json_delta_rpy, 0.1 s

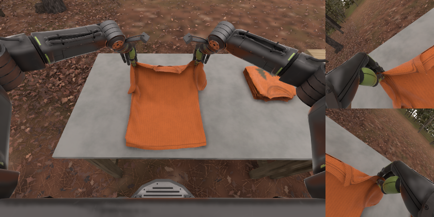R 648 -158 148, 2 7 -100, 100 -1 2, 0, tips 18 53 119, 22 62 127, 3 52 124, -13 49 122, -27 51 109. L 653 135 149, 3 -6 -100, -100 0 -3, 0, tips 15 -42 123, 22 -51 126, 3 -47 125, -13 -47 122, -27 -49 109. Base. Head 0 55. Camera 97 0 571, 57 0 -82, 0 -100 0

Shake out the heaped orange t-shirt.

{}
